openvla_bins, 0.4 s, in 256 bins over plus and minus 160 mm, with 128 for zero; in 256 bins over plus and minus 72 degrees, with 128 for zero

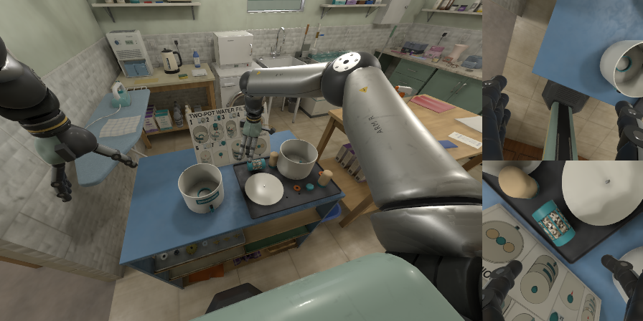R 51 -65 759, 0 69 72, -36 68 -64, 98, tips 0 -60 145, 23 101 131, 0 55 147, -23 101 131. L -367 40 420, -1 69 72, 81 -42 41, 126, tips 0 76 145, 23 -74 147, 0 -74 147, -23 -74 147. Base. Head -16 46. Camera 1518, 0 -69 -72

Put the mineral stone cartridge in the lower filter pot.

131 160 163 128 94 92 154 128 134 128 128 128 128 128 122 128 128 128 128 128 127 129 128 128 128 255 128 128 128 128 128 128 128 128 128 128 128 128 128 128 128 128 128
